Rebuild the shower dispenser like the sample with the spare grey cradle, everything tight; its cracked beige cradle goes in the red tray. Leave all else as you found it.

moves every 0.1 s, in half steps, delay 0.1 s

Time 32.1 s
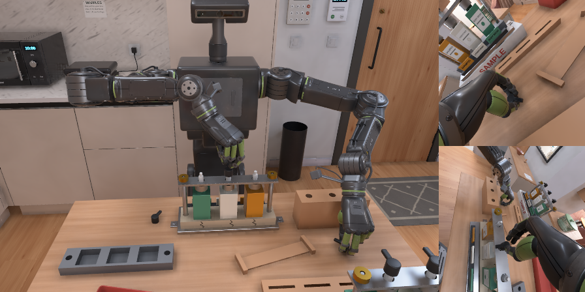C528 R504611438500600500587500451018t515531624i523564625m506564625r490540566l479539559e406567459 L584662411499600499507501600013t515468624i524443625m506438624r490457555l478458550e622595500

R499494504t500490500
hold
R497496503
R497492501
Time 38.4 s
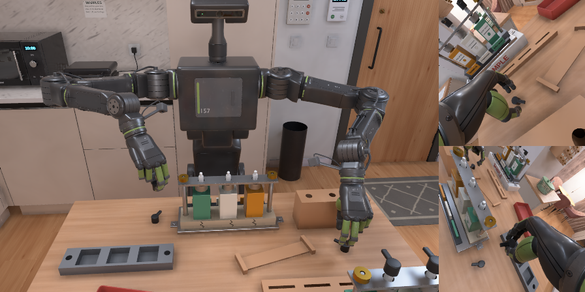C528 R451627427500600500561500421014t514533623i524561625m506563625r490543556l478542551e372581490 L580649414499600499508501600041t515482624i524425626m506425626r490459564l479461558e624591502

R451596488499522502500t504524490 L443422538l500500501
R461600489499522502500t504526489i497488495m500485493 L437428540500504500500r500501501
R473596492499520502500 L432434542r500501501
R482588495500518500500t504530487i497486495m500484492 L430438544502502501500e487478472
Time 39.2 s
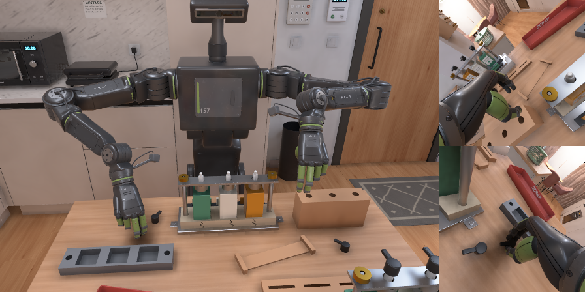C528 R439660423500600500542500409013t515534623i524561625m504562624r490543556l478542551e371591492 L552622430500600499511501599041t515482624i524426625m506425626r490460566l479461560e620583495

Rt503523491 L431468540
Rt503528488i498487495m499485493 L445478532502502501500
Rt504531486i497485494m500483492 L469490518
Rt504535483i497483493m500481491
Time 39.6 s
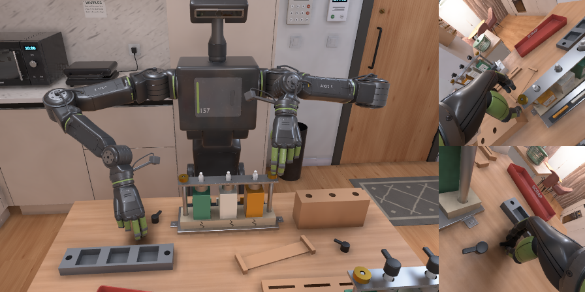C528 R439661423500600499542500409013t515533623i524561624m505562624r490543556l478542551e371592491 L537615439500600499513500599041t515482624i524426625m506425626r490460566l479461560e613578484

Rm500481490 L501498503500500500500
hold
Rt504534483
hold
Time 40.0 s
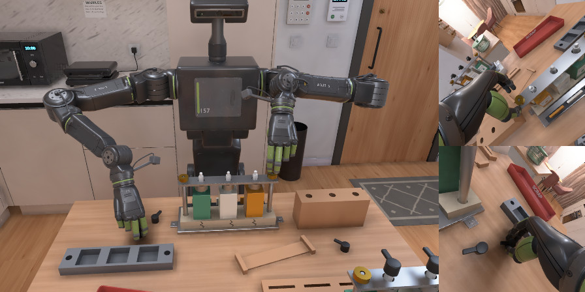C528 R439661423500600499542500409011t515535623i525560624m502562624r490543556l478542551e371592491 L535615440500600500513500599041t515482624i524426625m506425626r490460566l479461560e612578483

hold
R499500502t501517493i498492497m503489495
Rt500499500i500499500m500499500
R499498502t500498500i500502500m499502500
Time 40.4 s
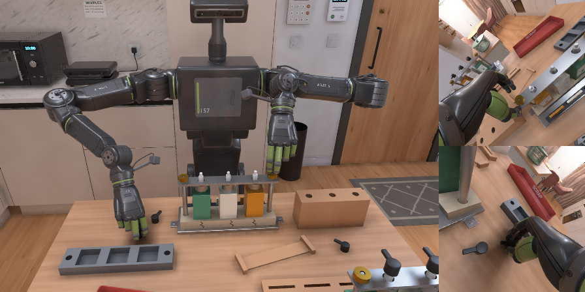C528 R439661423500600499542500409012t516534623i525560624m503562624r490543556l478542551e371592491 L535615440500600500513500599041t515482624i524426625m506425626r490460566l479461560e612578483

Rt500497500i500504500m499504500
R499496504t500489500i500511500m500511500r500499502l500499501 L501498503
R501494503t500485501i500515501m501515501r500496504l501497503
R501482503t500489501i499510501m503509501r500499505l500499504
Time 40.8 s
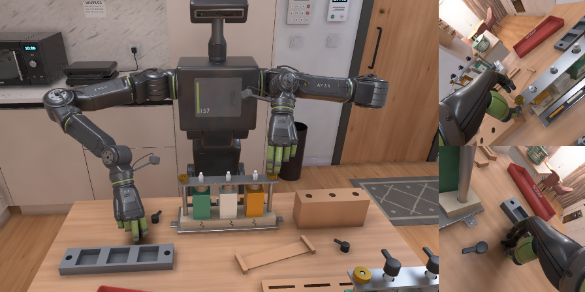C528 R439661423500600500542500409027t516527623i525568625m502570624r490542557l478541551e371592491 L535615440500600500513500599041t515482624i524426625m506425626r490460566l479461560e612578483

R503468503m504502501r500499503l500499503
R513446505500504500500i499500500m503498500r500500502l500501504
R526430510500506500500r500501503l501499504
R537420514500506500500t500501500m501499500r500501504l501499504
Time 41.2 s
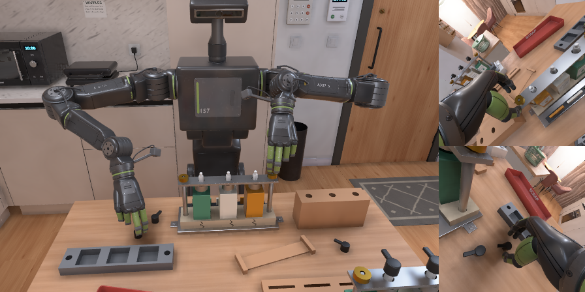C528 R442651424500600500540500408042t515518624i524575625m506575625r490541562l478540557e371589491 L535615440500600500513500599041t515482624i524426625m506425626r490460566l479461560e612578483

R543418517502508501500
R549416519502508501500r500500502e519468469
R550420519500508500500r500499501e522466466
R554422521500508500500e528466460
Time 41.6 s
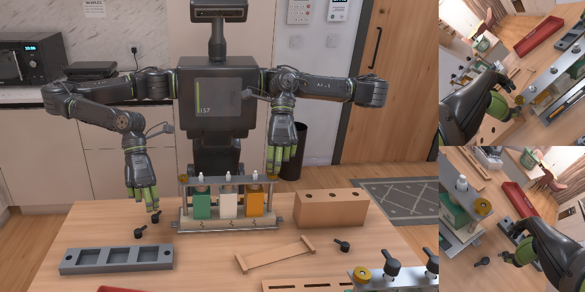C528 R452633428500600500534500406040t515519624i524575625m506574625r490541565l479539559e374582486 L535615440500600500513500599041t515482624i524426625m506425626r490460566l479461560e612578483

R555426523500506500500r500499501e535460458
R560430523499506502500e542460452
R563438524499508502500e550462448
R560454523500506500500e550466455
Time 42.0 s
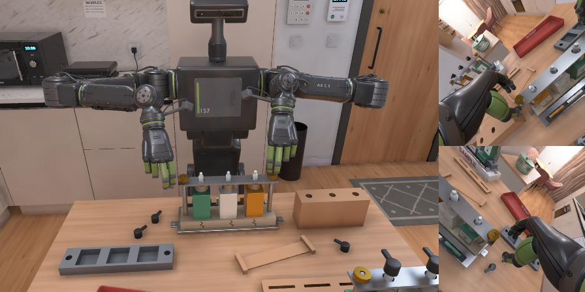C528 R463620432500600500530500404040t515519624i524575625m506574625r490540566l479539559e380576478 L535615440500600500513500599041t515482624i524426625m506425626r490460566l479461560e612578483

R548472521500504500500
R527486513
hold
R499498502501500498500
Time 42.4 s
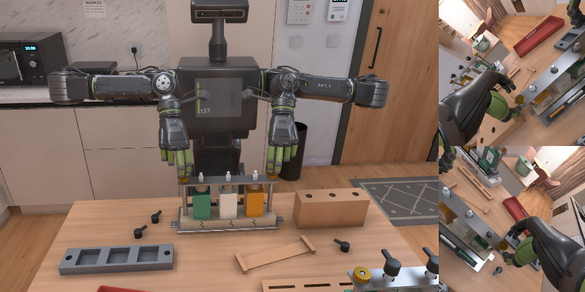C528 R472615435500600500527500404040t515519624i524575625m506574625r490540566l479539559e389570471 L536615440500600500513500599041t515482624i524426625m506425626r490460566l479461560e612578483

hold
hold
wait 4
R502498501
hold
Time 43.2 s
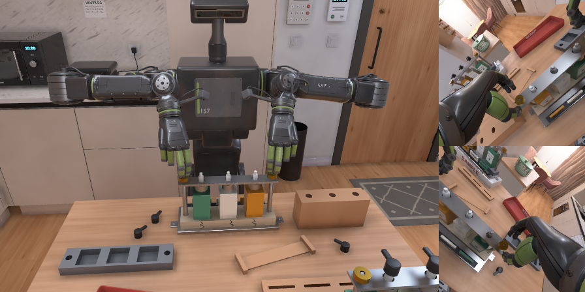C528 R472615435500600500527500404040t515519624i524575625m506574625r490540566l479539559e389570471 L536615440500600500513500599041t515482624i524426625m506425626r490460566l479461560e612578483

hold
hold
R499516502t500505500i500495500m500495500 L501516503t500496501i500505500m500505500
R498532499 L503532503
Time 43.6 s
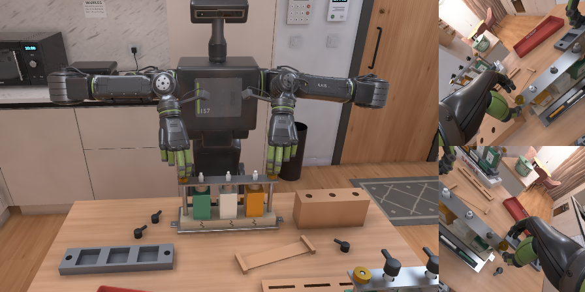C528 R472616435500600500527500404039t515520624i524574625m506573625r490540566l479539559e389571470 L536616440500600500513500599039t515481624i524427625m506426626r490460566l479461560e612579483

R498532499t500501500i500499500m500499500 L503532503t500496500
R494522500t500510498i499496499m500495498r500500499l500500499 L506522502t500495499i500502500m500503499
R470512495t499500500i500499500m500499500r499500500l500500501 L529510498t501486497i499507499m500507498r500500498l500500498e522506528
R452502492t501513497i499493499m500492498r500500499l500500499 L548502493t500499500i501500500m501500500r499500500l501500500e532504545
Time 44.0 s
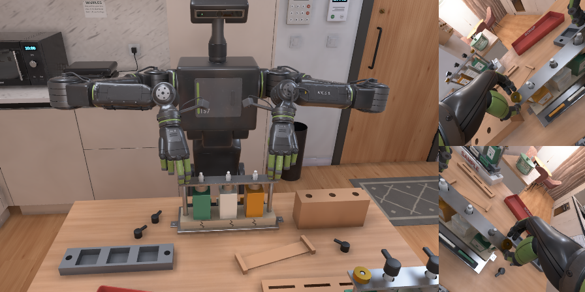C528 R471622434500600500527500404028t516526624i523569625m506569625r490540566l479539559e388574470 L537622440500600500513500599029t515475624i524431625m506431625r490460566l479461559e613582484

R475498514t502524492i499487497m499488496r500500497l501500497 L517498483i500499500m500498501r500500501e510496512
R517498539t500497501i500501501m500502501r500500501l501500500 L467498479l500500501e476496463
R554498532t499488503m500507502l500500501 L436498493
R578500519i502506501r500500502 L432498517
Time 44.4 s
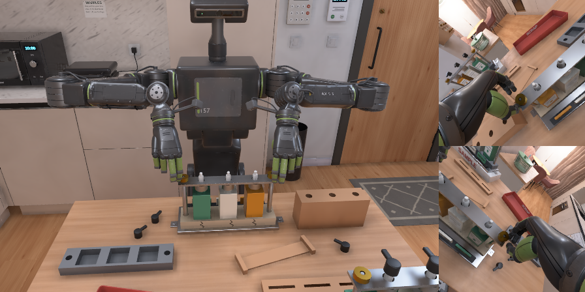C528 R467621437500600499525499403015t516536622i521569625m506564624r490540565l479539558e384575474 L537622436501600500513500599032t510478624i523431625m506431626r490460566l479461560e614581486

R567500498 L454498540t512495501
R530498473i501498499 L493496547t508492500
R480496462 L536496535t501498500
R444498468i500499500 L563498514
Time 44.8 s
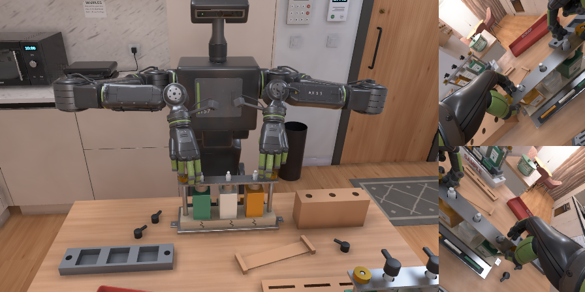C528 R478622433500600500527500404031t515524624i524570625m506570625r490540566l479539559e394573465 L531622443500600499513501599031t517475625i523431625m506428626r490460566l478461560e609581479

R431498491 L568500490m499508498
R436498512t488507499 L552502471m499510497
R478498534t494508499e478496524 L506500462i498510499m500503499
R520498544t499502500e512486492 L464498467i500503500m500499500e469494454
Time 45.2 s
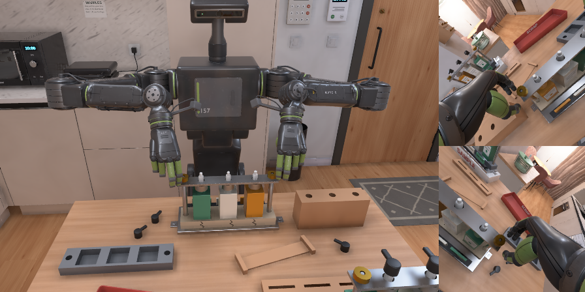C528 R465621433500600500526500404031t515523624i524569625m506570625r490540566l479539559e384576474 L543622439500600500513500599030t515475625i524430625m506432625r490460566l478461560e617582490

R554498533 L437498491i501500500e455488440
R573500517 L433498517i500499500e452486445
R556500494i500493499 L453498538t508493500i500499500e470492467
R524498471m501496499 L491496546t505492499
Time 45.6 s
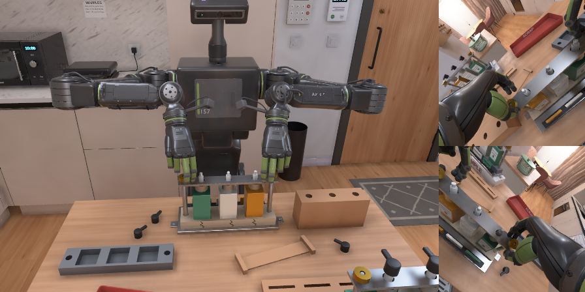C528 R477622437500600500527500404031t515524624i524570625m506571625r490540566l479539559e393573466 L530622439500600500513500599032t514477625i524431625m506430625r490460566l478461560e608580478

R478496462 L536496535t501498500
R444498468i500501500 L565498514
R432498489i500501500 L569500488t499501500m499507499
R436498510t491508499 L553502469i498507499m499511498
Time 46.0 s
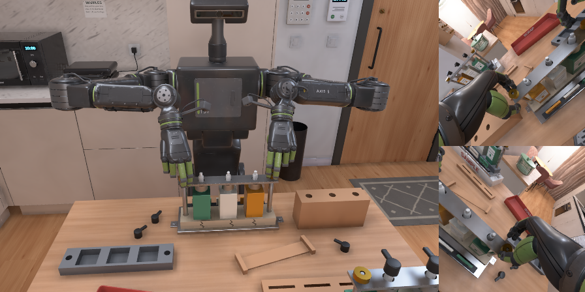C528 R471621431500600501527500404039t523515626i524569625m507570625r490540566l479539559e390574469 L538621443500600499513501599037t516475625i526421627m506426626r490460566l478461560e614581486

R478498534t495508498 L508500462i498510498m500503499
R521498547t499502499 L465498469i499503500
R555498534 L437498491i500499500m500499500
R573498517t501499501 L432498517i500499500e453486443
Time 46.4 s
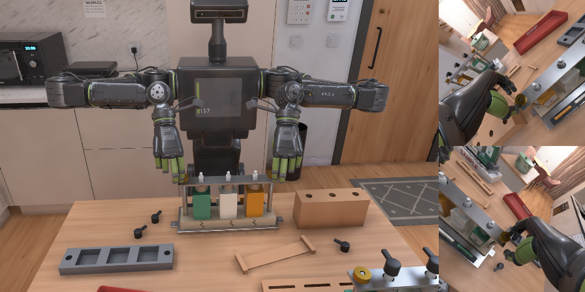C528 R471621437500600499526499404033t515525624i523576626m507570625r490540566l479539559e387574471 L536622436501600501513499599035t507481624i523431625m506431625r490460566l478461560e612582482

R557498492i500492499 L453496538t509494500
R524498471i500498500 L493496547t506492499
R478498462 L536498535t501498500
R444498468 L563498514
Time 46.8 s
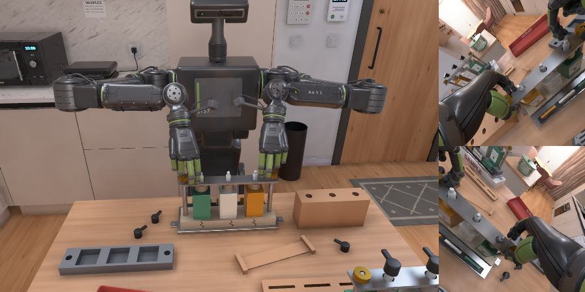C528 R476621432500600500527500404031t519523625i524569625m507570625r490540566l479539559e393574467 L532621443500600499513501599032t516475624i524431625m507424627r490460566l478461560e611580482

R431498491t496501499e445508548 L568500490
R436498512t491507499e449504549 L554502471m499510498
R476498534t493508498e478500524 L508500462i498510499m500503499
R520498544t498502500e514490491 L464498467i500503500m501500500
